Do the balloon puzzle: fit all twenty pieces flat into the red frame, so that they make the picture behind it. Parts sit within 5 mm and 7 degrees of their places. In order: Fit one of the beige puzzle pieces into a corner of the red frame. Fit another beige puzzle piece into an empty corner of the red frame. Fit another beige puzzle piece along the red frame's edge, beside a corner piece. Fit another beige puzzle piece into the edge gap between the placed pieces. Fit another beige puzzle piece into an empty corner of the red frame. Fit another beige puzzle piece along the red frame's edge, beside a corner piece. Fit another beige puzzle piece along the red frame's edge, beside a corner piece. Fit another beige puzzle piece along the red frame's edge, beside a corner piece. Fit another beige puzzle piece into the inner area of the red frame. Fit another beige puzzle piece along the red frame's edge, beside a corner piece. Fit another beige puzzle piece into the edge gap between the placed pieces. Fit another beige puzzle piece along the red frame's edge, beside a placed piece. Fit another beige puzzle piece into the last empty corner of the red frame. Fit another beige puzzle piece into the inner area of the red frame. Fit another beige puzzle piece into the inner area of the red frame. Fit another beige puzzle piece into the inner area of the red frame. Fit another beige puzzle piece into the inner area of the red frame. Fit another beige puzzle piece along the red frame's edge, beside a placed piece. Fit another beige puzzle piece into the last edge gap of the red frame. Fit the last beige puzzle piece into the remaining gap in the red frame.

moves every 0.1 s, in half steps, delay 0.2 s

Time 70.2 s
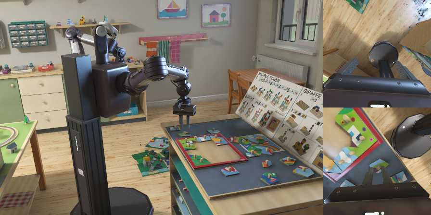C519 R524654618500600499407500537024e493560556 L431619718500600500574500432110e357536740

R499506498
R500502500500500500500
hold
R497498499
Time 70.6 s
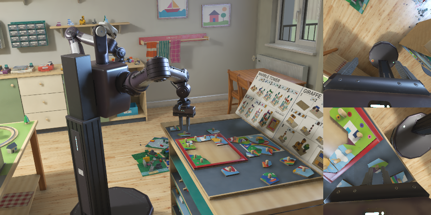C519 R524657618501600500407500536024e494561556 L431618717500600500574500432110e357536740

hold
R497500499
R497512499
R497522499500500500495
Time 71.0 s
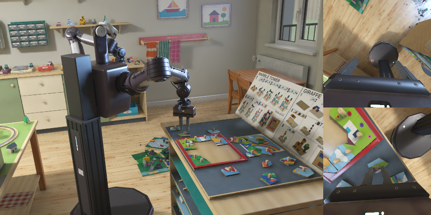C519 R524657618500600500407500536024e494561556 L431618717500600500574500432110e357536740

R497520499
R497512499
R497506499
hold
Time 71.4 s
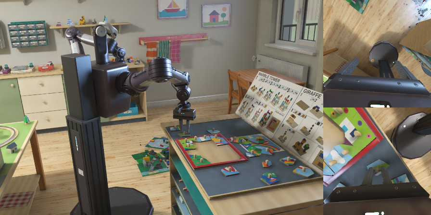C519 R524661618500600500407500536019e496562557 L431618718500600500574500432110e357536740

hold
R497498499500500500481
hold
hold
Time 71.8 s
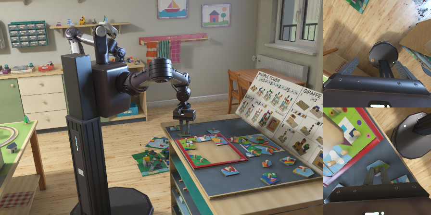C519 R524662618500600500407500536011e496562557 L431618717500600500574500432110e357536740

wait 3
R498478501
R499456498500498500500
R503454486500482500500
R509462470500462500500
